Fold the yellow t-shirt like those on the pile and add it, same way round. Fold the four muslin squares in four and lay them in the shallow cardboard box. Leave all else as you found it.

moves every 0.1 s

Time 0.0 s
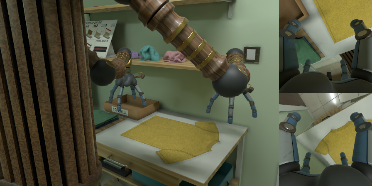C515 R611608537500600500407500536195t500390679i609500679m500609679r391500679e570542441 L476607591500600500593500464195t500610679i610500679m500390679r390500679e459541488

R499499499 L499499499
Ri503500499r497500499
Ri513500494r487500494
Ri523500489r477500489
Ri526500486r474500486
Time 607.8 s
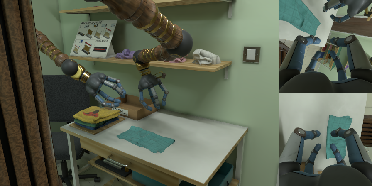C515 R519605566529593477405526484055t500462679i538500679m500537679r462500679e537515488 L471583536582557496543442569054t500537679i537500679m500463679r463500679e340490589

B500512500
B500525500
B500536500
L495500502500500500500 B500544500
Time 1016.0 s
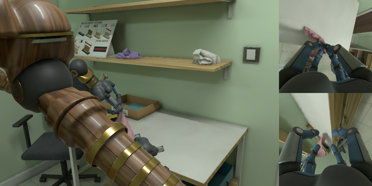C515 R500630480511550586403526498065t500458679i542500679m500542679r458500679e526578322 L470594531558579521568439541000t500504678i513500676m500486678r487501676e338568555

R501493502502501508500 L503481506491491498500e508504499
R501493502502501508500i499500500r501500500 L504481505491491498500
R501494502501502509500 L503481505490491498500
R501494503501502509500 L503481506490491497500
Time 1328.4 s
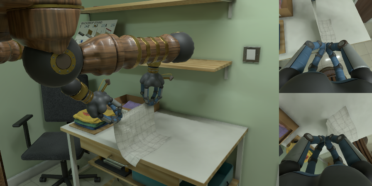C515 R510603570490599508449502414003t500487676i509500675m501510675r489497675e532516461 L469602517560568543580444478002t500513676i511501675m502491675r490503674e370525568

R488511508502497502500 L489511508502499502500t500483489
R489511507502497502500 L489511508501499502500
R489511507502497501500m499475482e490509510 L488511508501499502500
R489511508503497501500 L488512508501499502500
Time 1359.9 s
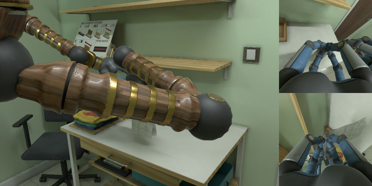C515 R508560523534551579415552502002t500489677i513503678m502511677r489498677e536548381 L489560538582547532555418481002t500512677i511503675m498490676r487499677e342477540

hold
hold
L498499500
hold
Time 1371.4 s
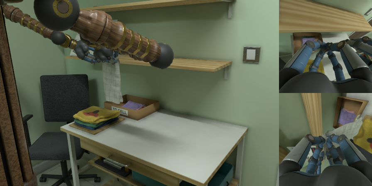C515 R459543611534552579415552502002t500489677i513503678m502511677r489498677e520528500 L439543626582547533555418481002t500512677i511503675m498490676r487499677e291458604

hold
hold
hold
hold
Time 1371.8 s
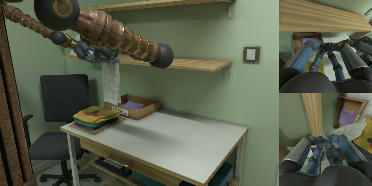C515 R459543611534552579415552502002t500489677i513503678m502511677r489498677e520528500 L439543626582547533555418481002t500512677i511503675m498490676r487499677e291458604

hold
hold
hold
hold
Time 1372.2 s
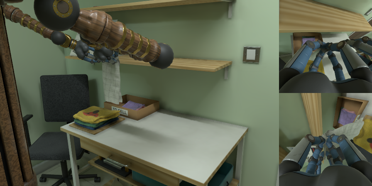C515 R459543611534552579415552502002t500489677i513503678m502511677r489498677e520528500 L439543626582547533555418481002t500512677i511503675m498490676r487499677e291458604

hold
hold
hold
hold
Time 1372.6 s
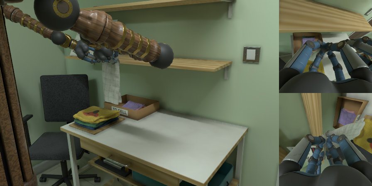C515 R459543611534552579415552502002t500489677i513503678m502511677r489498677e520528500 L439543626582547533555418481002t500512677i511503675m498490676r487499677e291458604

hold
hold
R501503501 L501503501501499500500
R503508504501500499500 L503508503
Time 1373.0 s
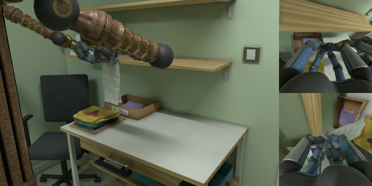C515 R459545612534552579415552502002t500489677i513503678m502511677r489498677e520528500 L439545627582547534555418481002t500512677i511503675m498490676r487499677e291459605

R504513507502500499500 L505514506502499500500
R506517509503500499500 L506517509503498499500
R506519510503500499500 L506519509504498499500
R505518509503500498500 L505518509504498500500
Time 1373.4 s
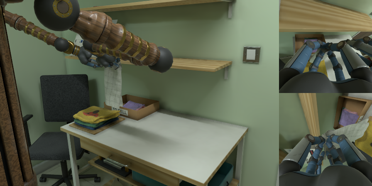C515 R461552617535548580416554504002t500489677i513503678m502511677r489498677e519532498 L442553632581545538555419479002t500512677i511503675m498490676r487499677e293469608

R505517509 L505518510503497499500
R506518510502500498500 L506518510503498499500
R506518510503499498500 L506518510504498499500
R505518510504499498500 L505518510504498498500
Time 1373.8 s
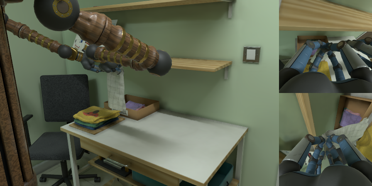C515 R464561622536544582418556506002t500489677i513503678m502511677r489498677e518535497 L444561637581541542554419476002t500512677i511503675m498490676r487499677e295481610

R505518511504500498500 L505518510503499498500
R505518511503500498500 L504518511503499498500
R506518510503499497500 L505518511504499498500
R506518509504499497500 L506518510504499498500
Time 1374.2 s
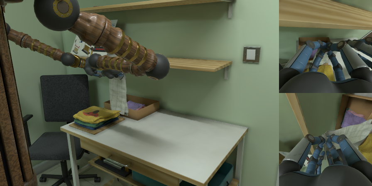C515 R466569628537538584420559508002t500489677i513503678m502511677r489498677e515539497 L447570643581537545552419473002t500512677i511503675m498490676r487499677e296495609

R507518509503500498500e496505501 L508518509503499498500
R509517509503500499500e496503502 L508518509502499498500
R509518509502500499500 L508518509502499498500
R508518508502500498500 L508518509502500498500e506532494
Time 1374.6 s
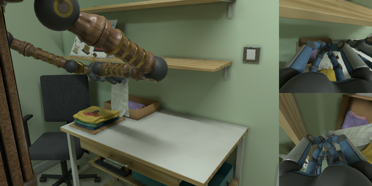C515 R470578633538534586421561511002t500489677i513503678m502511677r489498677e513541497 L450578648582533547550418471002t500512677i511503675m498490676r487499677e298509608

R508518508 L508518509502500499500e508531494
R509518509502499499500 L508517509502500499500e510529494
R510517510502500499500 L510516510502500498500e511528494
R510516510502500499500 L510516511502500498500e512527494
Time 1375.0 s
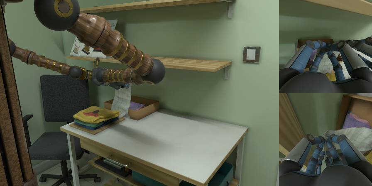C515 R474586638539531587423562513002t500489677i513503678m502511677r489498677e511544497 L454586653583529548548418468002t500512677i511503675m498490676r487499677e301521605

R510515510502500499500 L510516511e513524495
R510515511 L510515511501499500500
R511514512 L510513512501499500500
R513513512 L511512513501500499500
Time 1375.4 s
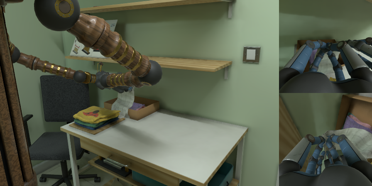C515 R478593645539529587423562514002t500489677i513503678m502511677r489498677e508545499 L459593660583528549547418467002t500512677i511503675m498490676r487499677e307530603

R512512513501500499500 L512512513
R512511513 L512511514
R513509514 L512509514
R513507514 L513508515
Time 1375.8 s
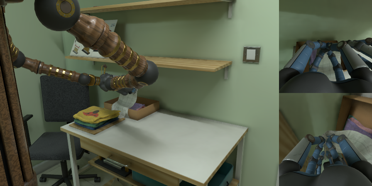C515 R484598652540528587424563514002t500489677i513503678m502511677r489498677e504546502 L464599667583528548547418467002t500512677i511503675m498490676r487499677e314537602

R514506515499500501500 L514507515
R514505516 L513505515
R515504516 L513504516500500501500
R515503515e492491515 L514503516499500501500
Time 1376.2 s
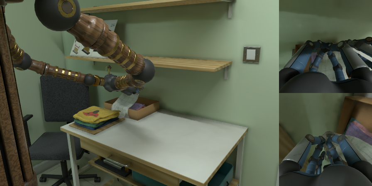C515 R490601660539529587423562514002t500489677i513503678m502511677r489498677e501544507 L470602675583528548547418467002t500512677i511503675m498490676r487499677e322541602

R514502515499499501500e492490516 L514502516499499501500
R514501516 L514501516
R513500514499500501500 L513500514
R511500511 L511500512499500501500
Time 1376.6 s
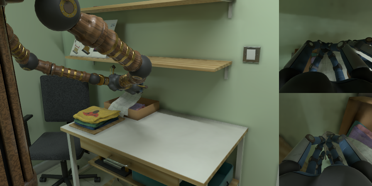C515 R496602667539531587422562512002t500489677i513503678m502511677r489498677e497541512 L476603682582530548548418468002t500512677i511503675m498490676r487499677e332542603

R508499508 L507499509
R505498505 L505498505
R503498501 L503498502
hold
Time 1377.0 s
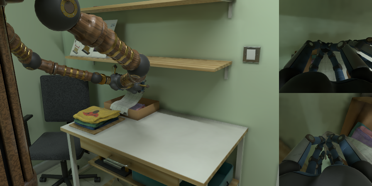C515 R498602670539531587422562512002t500489677i513503678m502511677r489498677e495540515 L478603685582531548548418469002t500512677i511503675m498490676r487499677e336541603

L500498498
hold
hold
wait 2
L500497499
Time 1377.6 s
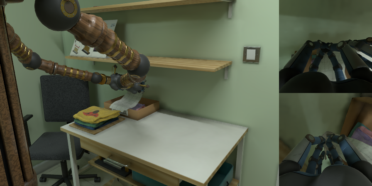C515 R498602670539531587422562512002t500489677i513503678m502511677r489498677e495540515 L478603685582531548548418469002t500512677i511503675m498490676r487499677e336541603

hold
hold
hold
hold
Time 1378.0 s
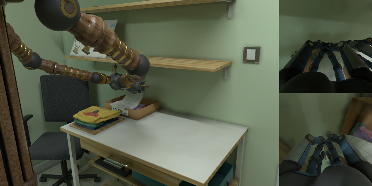C515 R498602670539531587422562512002t500489677i513503678m502511677r489498677e495540515 L478603685582531548548418469002t500512677i511503675m498490676r487499677e336541604

hold
hold
hold
hold
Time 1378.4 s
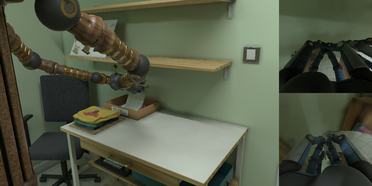C515 R498602670539531587422562512002t500489677i513503678m502511677r489498677e495540515 L478603685582531548548418469002t500512677i511503675m498490676r487499677e336541604

hold
hold
hold
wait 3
R501499500 L501498499
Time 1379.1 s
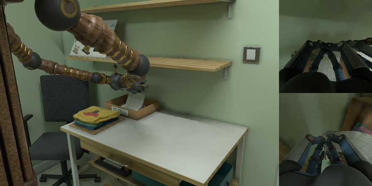C515 R498602670539531587422562512002t500489677i513503678m502511677r489498677e495540515 L478603685582531548548418469002t500512677i511503675m498490676r487499677e336541604

R502499501 L501498501
R503498503499500500500 L502499502
R504498504 L503499503
R504498504 L503498504
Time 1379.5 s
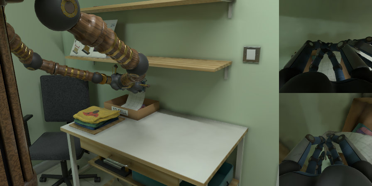C515 R499602672539532586422562512002t500489677i513503678m502511677r489498677e494539516 L479603687582531548548418469002t500512677i511503675m498490676r487499677e338542603

R504499504500500501500 L503498503
R505498504 L504498503499500501500
R504498503 L504498503
R503498503499500500500 L503497503
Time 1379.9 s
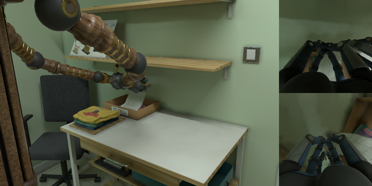C515 R501602675538533586422561512002t500489677i513503678m502511677r489498677e492538519 L481603689582532547549418470002t500512677i511503675m498490676r487499677e341541604

R503499503 L502499502
L502498501
R501499499 L501498500
R501498499
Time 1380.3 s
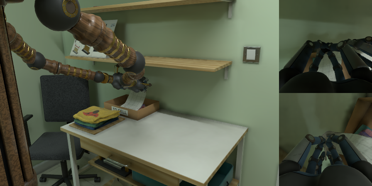C515 R502603676538533586422561511002t500489677i513503678m502511677r489498677e490537520 L482603690582532547549418470002t500512677i511503675m498490676r487499677e342541604

hold
hold
hold
R499499495499500502500 L502496496498498501500
R498499493497499504500 L501495494495497502500
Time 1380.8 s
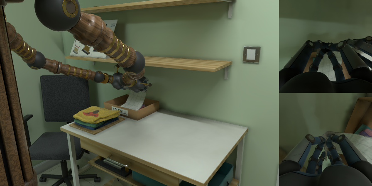C515 R502603676538535586421561511002t500489677i513503678m502511677r489498677e491537520 L482603690581533548550418471002t500512677i511503675m498490676r487499677e343539605

R497500491496499505500 L499496493493497503500
R495503490494499506500 L497500493492497505500
R493507491493499506500 L495506493492498506500
R495510491493499505500 L494511492492499506500
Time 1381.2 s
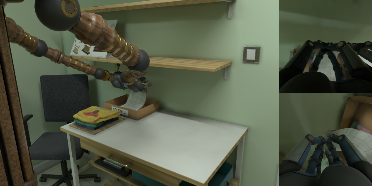C515 R500605672534545583416555505002t500489677i513503678m502511677r489498677e495535518 L481604687577543547555419483002t500512677i511503675m498490676r487499677e345522613

R494513491493499505500 L494514492493500506500
R494513491493500506500 L495513492493500506500
R494513491494500506500 L494512491493500506500
R493511490494500505500 L494511491494500506500
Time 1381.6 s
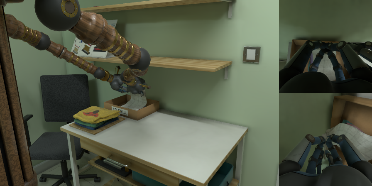C515 R497612669529555578412548499002t500489677i513503678m502511677r489498677e496533518 L478611684573553542562422492002t500512677i511503675m498490676r487499677e350512616

R493510490494500505500 L494510491494500506500
R493510490494500505500e496493507 L494510491494500505500
R494511490493500505500 L494510490494500505500
R493511490493500505500 L493510491494500506500
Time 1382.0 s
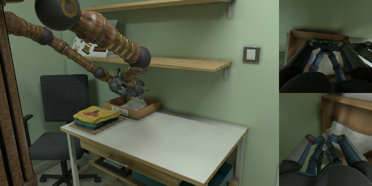C515 R494618665525564572409541495002t500489677i513503678m502511677r489498677e497531519 L475617680569562537567426499002t500512677i511503675m498490676r487499677e355505617

R493511489494500504500 L494510491494500505500
R493510489495500504500 L494510491495500504500
R493510489495500504500 L494510490496500504500
R493511489496500504500 L494509491496500504500
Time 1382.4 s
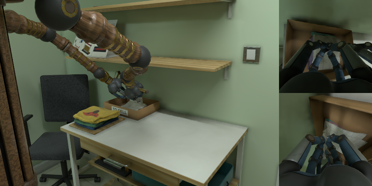C515 R491623661521571567407535492002t500489677i513503678m502511677r489498677e497531519 L472622677565569532572430505002t500512677i511503675m498490676r487499677e359501617

R492511489496499504500 L493509491495500504500
R492510489495499504500 L493510490495501504500
R492508488495500504500 L493509489495500505500
R492508488495500504500 L492508489495500505500
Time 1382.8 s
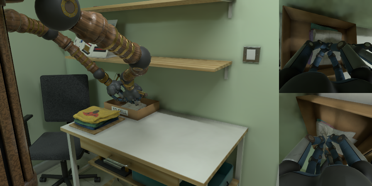C515 R487628656516577562405529489002t500489677i513503678m502511677r489498677e497532519 L469627673561575526576435510002t500512677i511503675m498490676r487499677e363498617

R492507488495500504500 L493505490496500504500
R493505490495500504500 L493505490496500504500
R495503492496500503500 L495503493497500503500
R497501494 L497502495498500502500
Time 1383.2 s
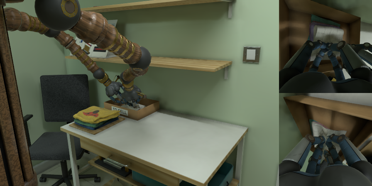C515 R484631653512582556404523488001t500489677i513503677m502510677r489498677e497532518 L466630669557579521579440513002t500512677i511503675m498490676r487499677e367495617

R498500496499500501500 L498501496
L499499498499500501500
hold
hold
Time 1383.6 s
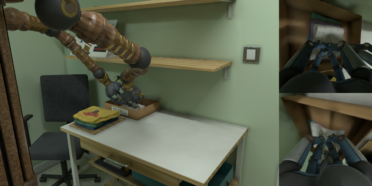C515 R484632652512582556403522487001t500489677i513503677m502510677r489498677e497532518 L466631668556580520579441514002t500512677i511503675m498490676r487499677e368494617

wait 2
Rt500519487i471497480m498472480r528502479 Lt500482488i476497483m502525482r528501480
Rt500509494i484497490m498486490r515502490 Lt500492494i488497493m502512492r515501490
Rt500496500i500497499m498502499r498502499 Lt500503500i502497501m502497500r499501499
Rt500492501i506498501m498509502r492502501 Lt500507502i508497504m502491503r494501502
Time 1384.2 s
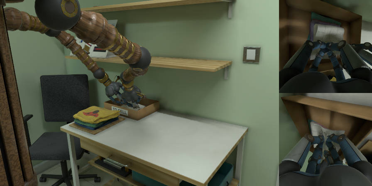C515 R484632652512582555403522487006t500486678i514501677m501512677r487498677e497532518 L466631668556580520579441515006t500514677i513502676m499488676r486500677e368494617

Rt500492502i507498502m498509503r491503502 Lt500507502i508497503m502490503r493501502
Rm499508503 Li507498503
Rt500496501i505500501m500505501r495501501 Lt500504501i505499501m500495501r495500501
R500499497t500498500i503500500r498500500 Lt500502500r497500500
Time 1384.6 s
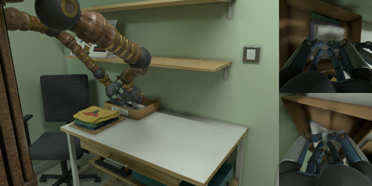C515 R484632652512582556403522487023t500479679i521500679m500521679r479500679e497532518 L466631668556580520579441515023t500521679i521500679m500479679r479500679e368494617

Rt500496500i504500500m500504500r496500500 L499499499t500504500i504500500m500496500r496500500
R501499497m500503500
R501498496t500496500i504500500m500504500r496500500 L498498498t500504500i504500500m500496500r496500500
R501497496 L498497499
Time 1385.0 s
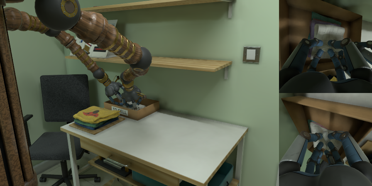C515 R484632651512582555403522487031t500475679i525500679m500525679r475500679e498532518 L465630669556580520579441515030t500525679i525500679m500475679r475500679e368494617

R501496496t500497500i504500500m500503500r497500500 L497495500t500503500i503500500m500497500r496500500
R501494495 L497494498
R501492493 L495493497501500499500m500498500
R500491492 L494491497503500498500
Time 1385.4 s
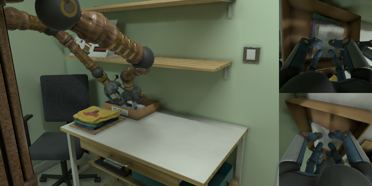C515 R485629650512582556403522487035t500472679i528500679m500527679r473500679e500532516 L463628668557580521579440514035t500528679i527500679m500473679r472500679e365493617

R498490491e506495499 L493490497504500498500
R498489491 L493489495504501497500
R497489490 L492488493503500497500
R496488489 L491489492503500497500
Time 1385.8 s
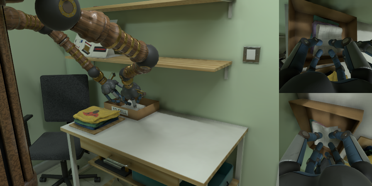C515 R484625646512582556403522487035t500472679i528500679m500527679r473500679e505530514 L460623667560576525576436510036t500528679i527500679m500472679r472500679e357490619

R494488488 L492488490504500497500
R493488487 L490489488503500497500
R492488487 L490488487503500497500
R490488486 L490488487504501497500
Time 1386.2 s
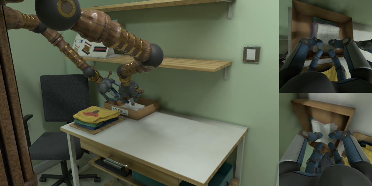C515 R480620641512582556403522487035t500472679i528500679m500527679r473500679e510529510 L456619662563572529574433507036t500528679i527500679m500472679r472500679e347489620

R490489486 L490489487504501497500
R491490488 L491490488503500497500
R494492491 L493492490503500497500
R495494493e501496502 L496494493503500497500
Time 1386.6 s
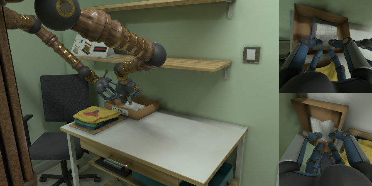C515 R477616636512582556403522487035t500472679i528500679m500527679r473500679e513528507 L452615658566568533571430503036t500528679i527500679m500472679r472500679e338489620

L498497495503500497500
R499498498
hold
L500498499
hold
